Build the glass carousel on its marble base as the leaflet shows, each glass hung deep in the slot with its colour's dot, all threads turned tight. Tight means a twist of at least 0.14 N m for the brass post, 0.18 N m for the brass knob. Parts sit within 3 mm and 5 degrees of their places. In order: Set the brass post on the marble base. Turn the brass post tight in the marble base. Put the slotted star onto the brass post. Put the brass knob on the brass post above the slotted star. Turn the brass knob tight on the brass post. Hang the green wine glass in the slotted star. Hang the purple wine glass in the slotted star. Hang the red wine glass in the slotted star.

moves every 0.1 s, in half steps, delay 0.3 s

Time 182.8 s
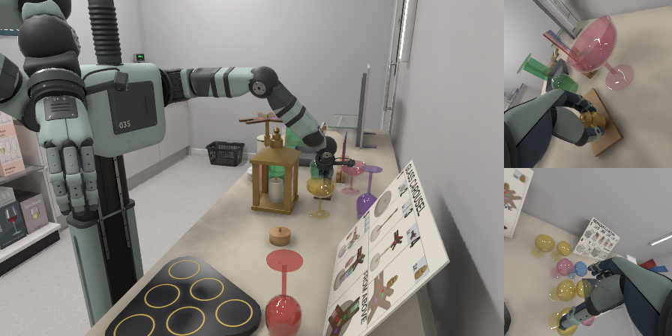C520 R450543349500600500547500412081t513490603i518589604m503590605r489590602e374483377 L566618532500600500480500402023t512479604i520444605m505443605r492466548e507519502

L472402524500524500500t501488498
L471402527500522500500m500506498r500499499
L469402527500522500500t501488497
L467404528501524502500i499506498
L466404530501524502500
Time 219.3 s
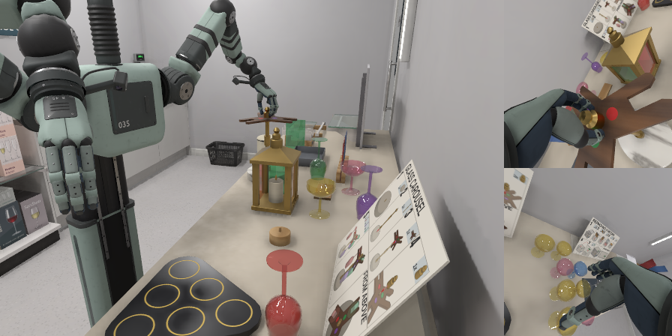C520 R450543349500600500547500412081t513490603i518589604m503590605r489590602e374483377 L513560581500600500415500553033t511483604i520437606m506437606r491465548e475472557

L498496501501398497500r501501503e534508375
L496496501499398498500t501500500
L499498498499398498500r500500501
L501498497499398498500
L500498500499398498500
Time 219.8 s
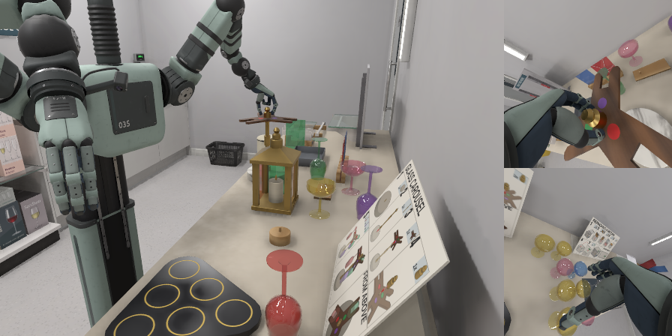C520 R450543349500600500547500412081t513490603i518589604m503590605r489590602e374483377 L513560581500600500408500460034t512484604i520437605m506437606r492466554e484470529

L499498503497396499500
L499498503497396499500
L499500504499396498500
L501500504500396500500
L501500502498400501500
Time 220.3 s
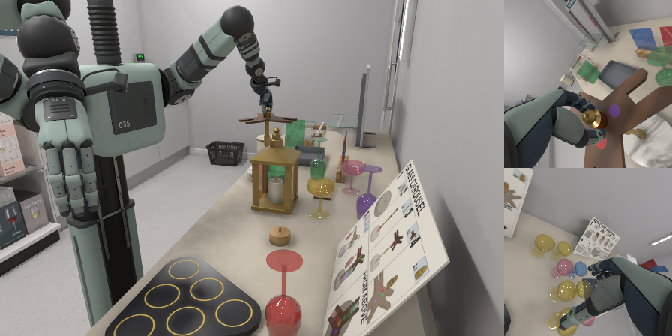C520 R450543349500600500547500412081t513490603i518589604m503590605r489590602e374483377 L513560581500600500479500402034t513484604i520437605m506437606r492466555e491485497

L501500502497408499500
L499502503500424500500t500498500i500503500m500504500
L496502501500444500500t500494500i500507500m500507500
L496500501500466500500t500491500i500510500m500510500
L496500501500484500500t500494501i500509500m500506500
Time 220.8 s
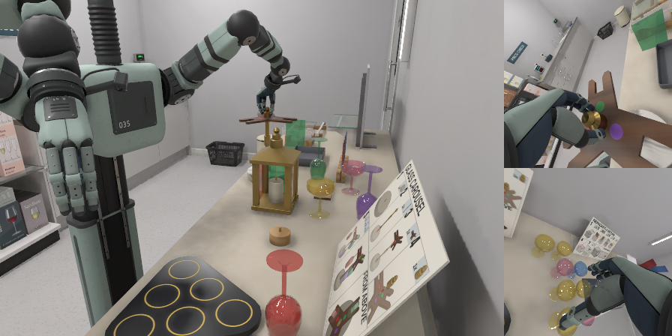C520 R450543349500600500547500412081t513490603i518589604m503590605r489590602e374483377 L513560581500600500568500427033t513483604i520437605m506438606r492466555e495486504

Lt500502500i500504500m500501500
Lt501494498i499502499m499503498
L498500501t502488497i499503498m499505497r500500498
Lt502484496i499505498m500507497
Lm500506498r500500497
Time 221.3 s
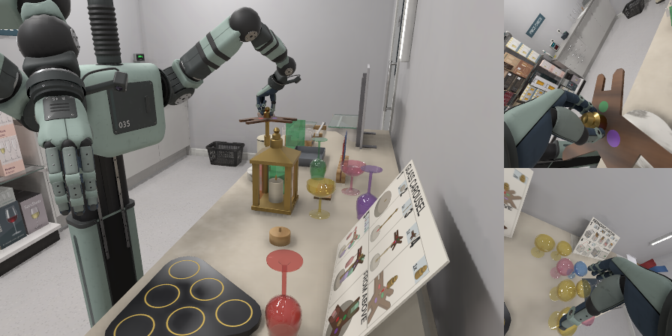C520 R450543349500600500547500412081t513490603i518589604m503590605r489590602e374483377 L513560581500600501579500439025t512483605i521445606m506444606r492466555e495485509

L497498499i499506499m500507498
Lr500500498
L498498501i499507498r500500498
hold
Lr500500498
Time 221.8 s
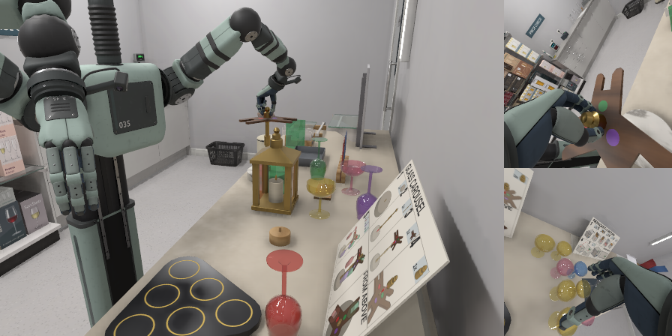C520 R450543349500600500547500412081t513490603i518589604m503590605r489590602e374483377 L513561581500600500579500439023t512480604i520445606m505444606r492466551e495485509

L498498501499502498500t502485496r500500498
L498498501499522498500t502480494i498509497m500510496e502514474
L498496501500548500500i498510497r500499498
L500496500500574500500
L500496500502594499500
L499494498502604499500
L499496498502606499500r500499499
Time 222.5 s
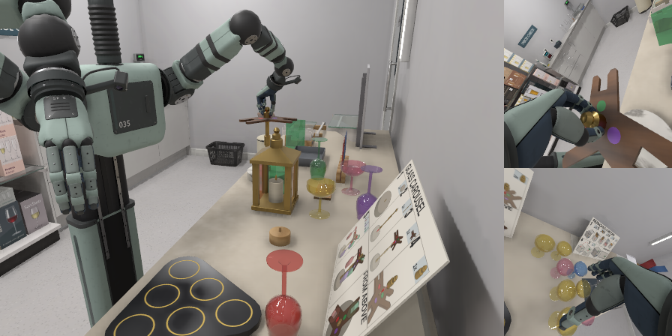C520 R450543349500600500547500412081t513490603i518589604m503590605r489590602e374483377 L513561581500600500567500426022t513480604i520445605m506445605r492466548e495488503

L500496500500608500500e485474507
L497496499500608500500
L497496499502606499500
L497496499502602499500
L496498499500602500500
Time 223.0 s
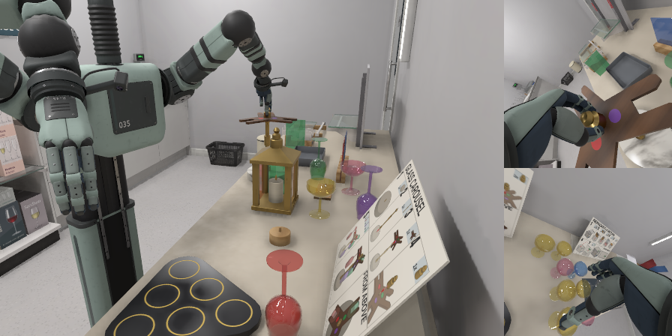C520 R450543349500600500547500412081t513490603i518589604m503590605r489590602e374483377 L514561581500600500480500402022t513479604i520444605m506444605r492464547e491487495

L495498497500602500500e466450640
L495498497500592500500
L497498497500578500500
L497498497501564502500
L495498497501554502500
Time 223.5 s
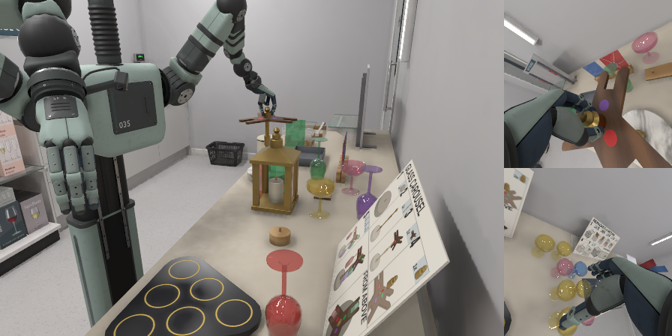C520 R450543349500600500547500412081t513490603i518589604m503590605r489590602e374483377 L514561581501600500405501468022t513479604i520444605m506444605r492464547e483470531

L495498497500550500500
L495498497500548500500
L495498497500548500500
L495498497500548500500t500481494
L495498497500548500500
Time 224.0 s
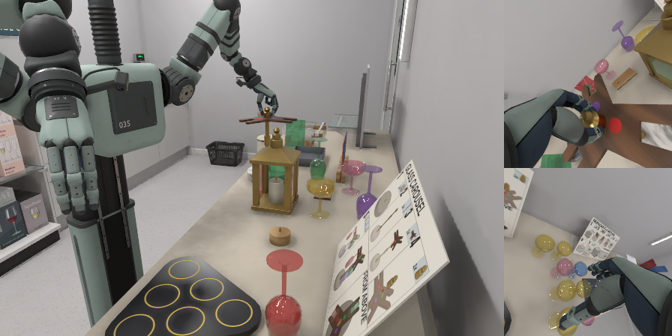C520 R450543349500600500547500412081t513490603i518589604m503590605r489590602e374483377 L514561581500600500402500518022t513479604i520445605m506444605r492464547e479470545

L495498497500548500500
L495498497500548500500
L495500497500546500500e494514534
L495498497500546500500
L495498497500548500500e495516529
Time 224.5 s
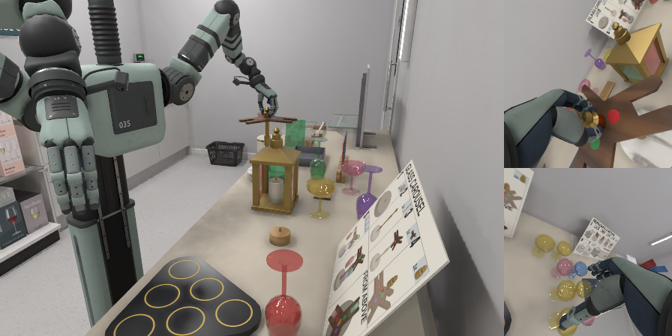C520 R450543349500600500547500412081t513490603i518589604m503590605r489590602e374483377 L514561580501600500420501559022t512479604i520445605m506444605r492464547e478474555

L497498497500548500500e491516530
L497498497500548500500e489516531
L497498497502548499500
L497498497502548499500t503481495i499508498e498520526
L497498497500548500500t501491498i500504499m500505498
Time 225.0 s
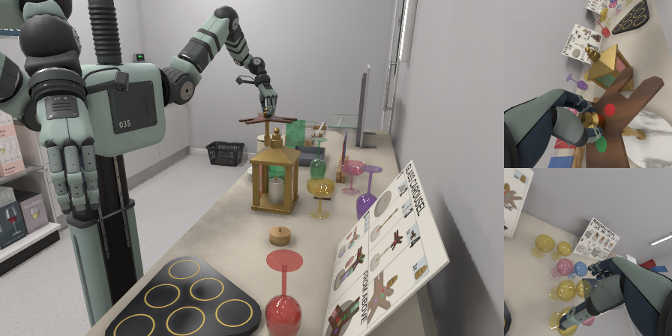C520 R450543349500600500547500412081t513490603i518589604m503590605r489590602e374483377 L513561581501600500457501590022t511480604i520446605m506445605r492464547e475479566

L497498497500546500500t499500500i500499500m500499500
L495498497500530500500t498500500
L495498497500504500500t498500500m500498500
L497498499500488500500t498500500i500499500
L497498499500482500500t499500499i500498500m500498500
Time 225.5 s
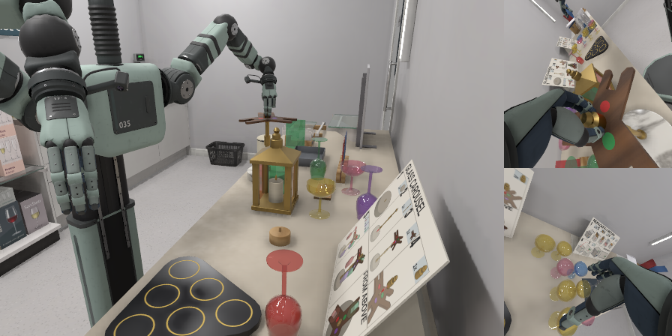C520 R450543349500600500547500412081t513490603i518589604m503590605r489590602e374483377 L513561581501600500496500600023t513481604i520445605m506445605r492464547e476484571

L499498498500482500500t499504499i500494500m500494500r500500501
L498498501500482500500t500504499i500494500r500501504
L497498499500460500500r500502505
L497498499500426500500t501500501r500502506
L496498499500404500500t501498501i500499500r500501505e497456446
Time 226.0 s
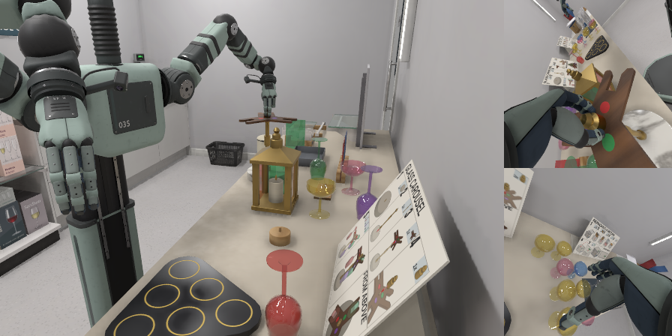C520 R450543349500600500547500412081t513490603i518589604m503590605r489590602e374483377 L513561580501600500488500599031t511485604i520441605m506440605r492464547e475482570

L494496500500398500500e506460435
L496498501500398500500r500500502e522468421
L500498500500398500500
L501498502500398500500e519476410
L499496503500398500500
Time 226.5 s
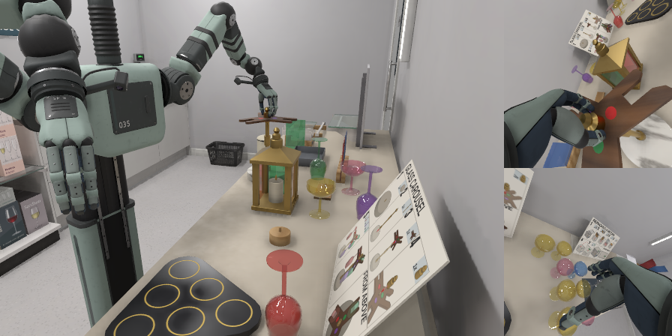C520 R450543349500600500547500412081t513490603i518589604m503590605r489590602e374483377 L513561580500600500430500571035t512485605i520438605m506437605r492466554e475474559

L497496503502398499500
L498496501501398497500
L500498500499398498500
L500498500497398499500
L501498502499396498500
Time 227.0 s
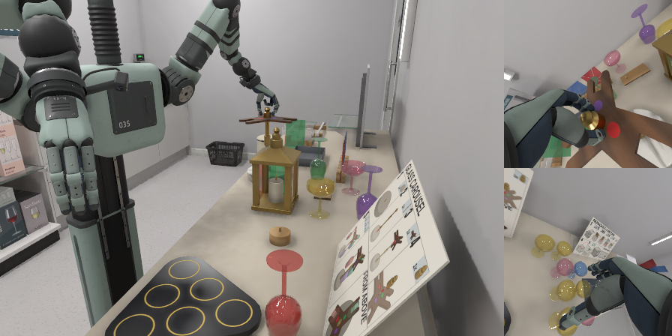C520 R450543349500600500547500412081t513490603i518589604m503590605r489590602e374483377 L513560580500600500404500473034t512484605i520438605m506437605r492466555e482469527

L501498502500396500500
L499498503499396498500
L499498504499396498500
L499500504497396499500
L499502504497396499500
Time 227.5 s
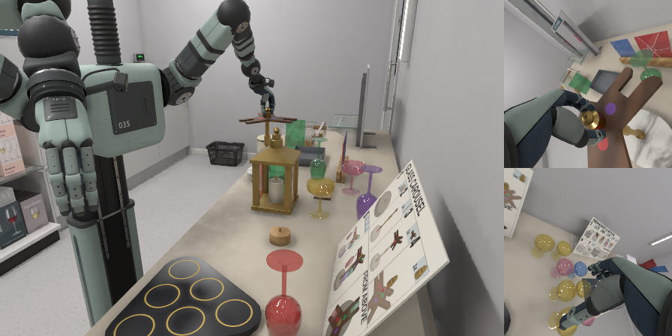C520 R450543349500600500547500412081t513490603i518589604m503590605r489590602e374483377 L514560580500600500466500406034t512484605i520438605m506437605r492466555e489484496

L497502505500402500500
L497500503500412500500t500499500
L496500501500430500500t500496500i500503500m500504500e516490554
L496500499500452500500t500492500i500507500m500508500
L497500499500472500500t500490500i500510500m500510500
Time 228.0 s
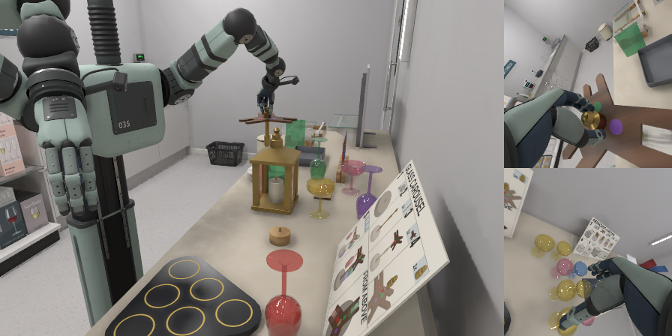C520 R450543349500600500547500412081t513490603i518589604m503590605r489590602e374483377 L514561581500600500549500413034t512484605i520438605m506437605r492466555e493486500

Lt500494500i500506500m500506500
L498500501497498499500t501492498i499501499m499502498r500500499
Lt502485495i499504498m499505497r500500498
Lt503480493i499507497m499508496
L496498501500514500500t503482494r500500497
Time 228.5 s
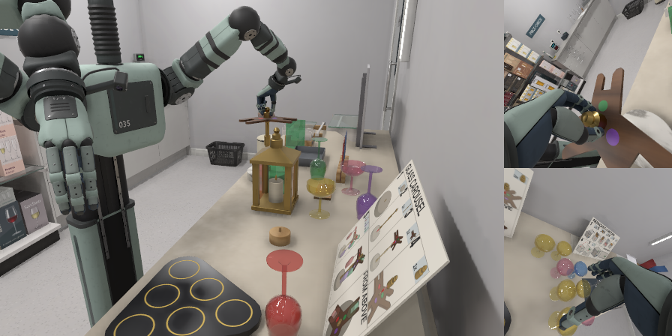C520 R450543349500600500547500412081t513490603i518589604m503590605r489590602e374483377 L513561581500600501579500439024t512480605i520443606m506443606r492466555e495484509

L496498501502532499500t503481494i499511497m500511496
L496496501502546499500r500500498
L496496501502550499500t500481494r500500498
L499496503500542500500i498510498m500509497r500500498e494516464
L499496503500528500500
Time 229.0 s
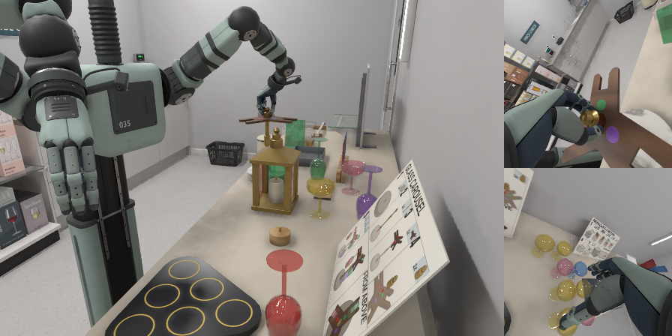C520 R450543349500600500547500412081t513490603i518589604m503590605r489590602e374483377 L514561580500600500568500427022t514478604i520443605m505443605r492466552e494485503

L499500503500496500500t497481494r500499498
hold
hold
Lt496481494r500499499
hold
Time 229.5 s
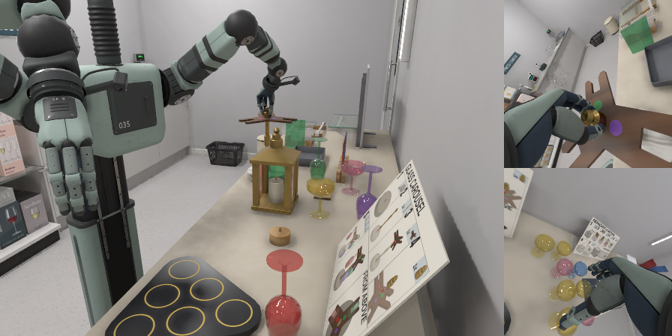C520 R450543349500600500547500412081t513490603i518589604m503590605r489590602e374483377 L513561580501600500551499414022t516478604i519442605m505444605r492466549e493487499

Lt497484495i500508498m500507497
L498500501500496500500t499494499i500503499m500503499
L498500501501490502500t501500500i500499500m500499500r500501501
L498500501501484502500t500501500
L498500501500484500500
L499500503500490500500
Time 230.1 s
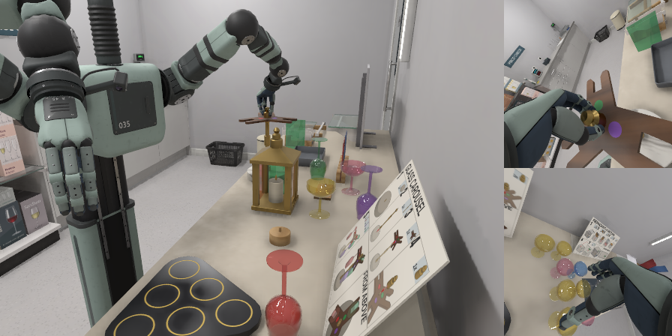C520 R450543349500600500547500412081t513490603i518589604m503590605r489590602e374483377 L513561580500600500556500417024t515479605i520442605m505443605r492465548e494487501

L499498503500496500500t500501500i499499500m500499500
L496498501t500505500i499494500m500494500
Lt499508500i500491500m500491500r500500503
Lt499506500i500494500m500493500r500501505
Lt499503500i501498500m500497500
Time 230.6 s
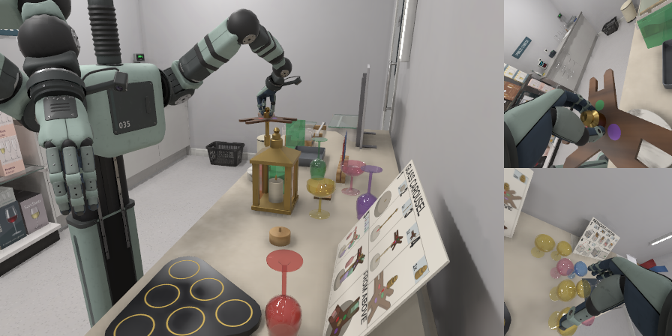C520 R450543349500600500547500412081t513490603i518589604m503590605r489590602e374483377 L514561580500600500563500422027t514481605i519441605m505442605r492466549e494487502

Lt499500500r500500504
Li500501500m500501500
L498500501500496500500i500501500
L498500501500492500500
L499500503500488500500
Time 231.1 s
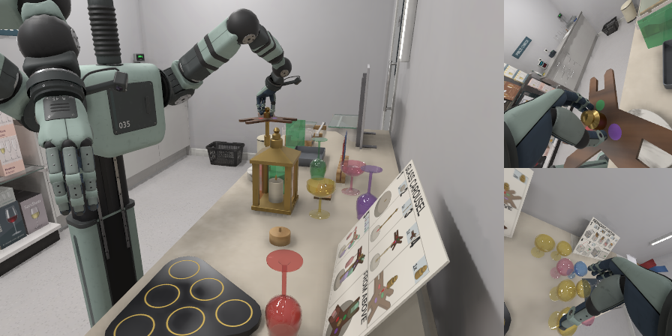C520 R450543349500600500547500412081t513490603i518589604m503590605r489590602e374483377 L513561580500600500563500422040t513487605i520434605m505434605r492466555e494486502

L501498504500488500500
L501498504499492498500
hold
hold
hold
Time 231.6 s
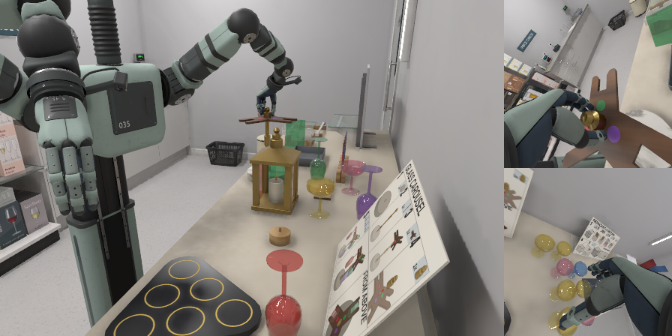C520 R450543349500600500547500412081t513490603i518589604m503590605r489590602e374483377 L514561581500600500569500428039t513487605i520435605m505435605r492466555e495486505

L496498501t500498500i500501500m500501500
L496498501499500503500t500491499i500504499m500504499r500500499
Lt500497500i500503500m500503500r500500501
Lt500496500i500506500m500506500
Lt500502500i500508500m500508500r500500501
Li500510500m500510500
Lt500496500i500503500m500501500
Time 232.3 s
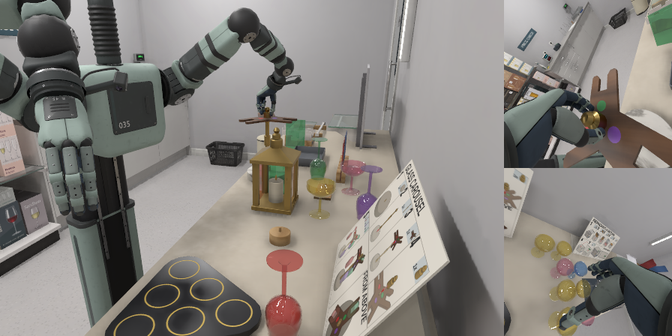C520 R450543349500600500547500412081t513490603i518589604m503590605r489590602e374483377 L513561581499600500570500428031t513482604i520438605m505438605r492466555e495486505

Lt501485497i499504498m500504497r500500498
L500500500t502474492i498509496m500508495
Lm500510495r500500497
Lt501478493i499512497m499512496
Lr500500498
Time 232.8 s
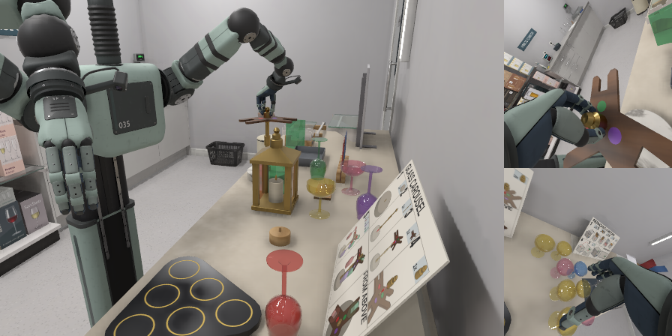C520 R450543349500600500547500412081t513490603i518589604m503590605r489590602e374483377 L513561581499600500570500428025t513481604i520444605m505444605r492466555e495486505

Lr500500498
Lm500511496r500500498
hold
Lt502478493r500500498
L496496501
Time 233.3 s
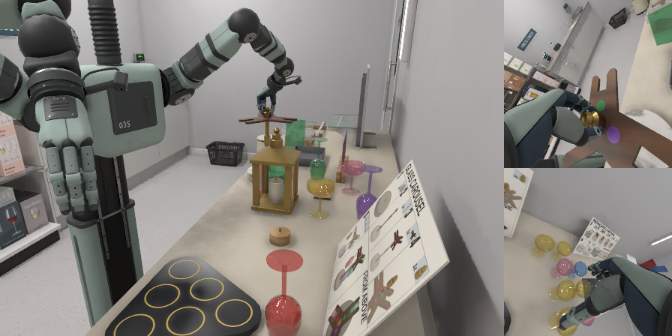C520 R450543349500600500547500412081t513490603i518589604m503590605r489590602e374483377 L514561581499600500569500428022t513479604i520445605m504444605r492466551e495486505

hold
Lr500499498
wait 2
L496496501500508500500
L496496501500518500500r500499499
L496496501500528500500
L496496501502538499500t500476492i498511496
L497496503501542497500t499473490i498513495m500511495
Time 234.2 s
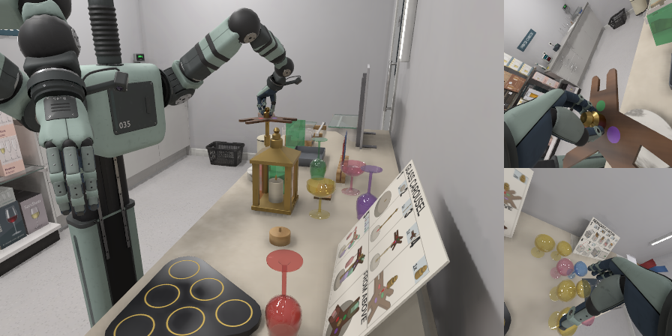C520 R450543349500600500547500412081t513490603i518589604m503590605r489590602e374483377 L514561581499600500568500427022t513479604i520445605m505444605r492465548e495486505

L499494503500538500500
L499494503500532500500i498513496
L499494503500528500500t496474490
L499494503
L499494503502506499500
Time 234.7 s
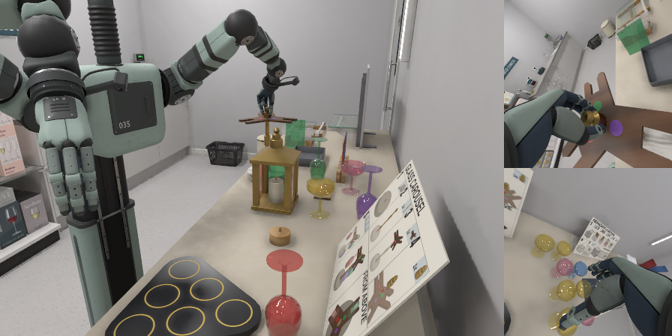C520 R450543349500600500547500412081t513490603i518589604m503590605r489590602e374483377 L513561581499600499539500408021t517479604i520444605m504446605r492464547e492487497

hold
Lt494474490m501510496
hold
Lt493474490
L496498501500500500500
